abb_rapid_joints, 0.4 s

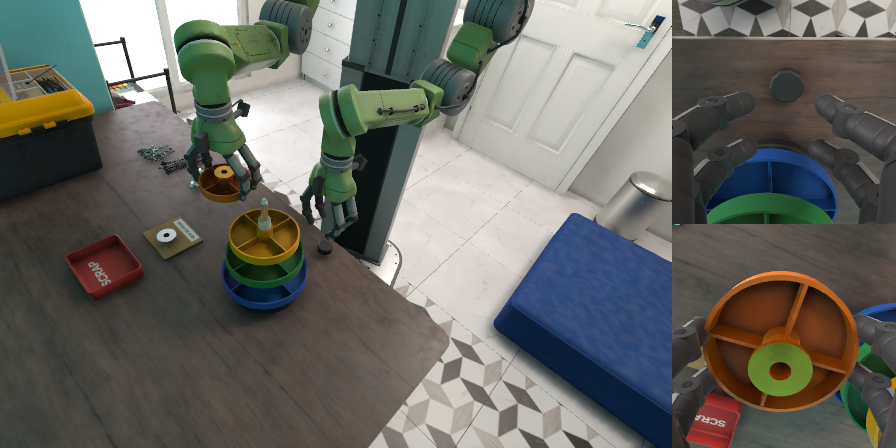R joints -6 -17 63 57 129 136 45, 466 -159 162, -7 -1 -100, 0 100 -1, 91, tips 19 -56 148, 18 51 147, -18 51 147, -18 -54 147. L joints -25 -18 42 76 137 123 51, 410 48 99, 2 -1 -100, 37 93 0, 39, tips 18 28 147, 18 -27 147, -18 -27 147, -18 27 147. Torso joints 796. Base. Camera 932 227 632, -69 -21 -69, -40 91 12
T_ROB_R: MoveAbsJ [-5.8,-17.1,63.3,56.6,129.2,135.6,45.0], vmax, fine, tool0;
T_ROB_R: g_MoveTo 91.1;
T_ROB_R: Set_thumb [18.7,-56.0,147.7];
T_ROB_R: Set_index [18.4,51.1,146.9];
T_ROB_R: Set_middle [-18.4,50.7,146.9];
T_ROB_R: Set_ring [-18.4,-54.4,146.6];
T_ROB_L: MoveAbsJ [-24.6,-18.1,42.0,76.2,137.4,122.7,50.6], vmax, fine, tool0;
T_ROB_L: g_MoveTo 38.9;
T_ROB_L: Set_thumb [18.2,28.0,146.7];
T_ROB_L: Set_index [18.4,-27.0,147.0];
T_ROB_L: Set_middle [-18.4,-27.3,146.7];
T_ROB_L: Set_ring [-18.4,27.1,146.7];
Set_torso [795.9];
Set_base [0.0,0.0,0.0];

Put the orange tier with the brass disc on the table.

T_ROB_R: MoveAbsJ [-0.2,-19.2,54.1,60.8,136.6,123.3,47.3], vmax, fine, tool0;
T_ROB_R: g_MoveTo 76.4;
T_ROB_R: Set_thumb [18.4,-28.2,146.6];
T_ROB_R: Set_index [18.4,6.0,138.9];
T_ROB_R: Set_middle [-18.4,6.1,138.9];
T_ROB_R: Set_ring [-18.4,-6.2,138.5];
T_ROB_L: MoveAbsJ [-27.6,-19.3,44.9,84.2,134.4,121.7,59.4], vmax, fine, tool0;
T_ROB_L: g_MoveTo 40.8;
T_ROB_L: Set_thumb [18.2,29.0,146.7];
T_ROB_L: Set_index [18.4,-28.1,147.0];
T_ROB_L: Set_middle [-18.4,-28.6,146.6];
T_ROB_L: Set_ring [-18.4,28.2,146.6];
Set_base [0.0,-0.1,0.0];
